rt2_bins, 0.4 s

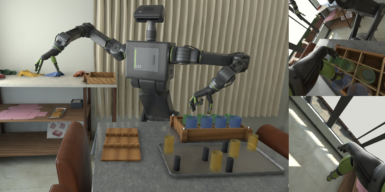R 354 -524 1008, 0 0 -100, 78 -63 0, 96, tips 15 -12 123, 21 106 124, 4 106 125, -13 107 122, -28 104 102. L 262 378 878, 0 0 -100, 17 99 0, 62, tips 15 -8 125, 24 -85 126, 6 -85 125, -10 -41 61, -22 -40 55. Base. Camera 1437 520 1219, -91 -35 -24, -37 93 4

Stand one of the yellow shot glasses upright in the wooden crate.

0 129 128 128 128 128 128 0 128 128 128 128 128 128 128 128 128 128 128 128 128 128 128 209 105 134 128 128 128 92 128 127 128 128 128 128 128 128 128 128 128 130 127 127 128 128 128 128
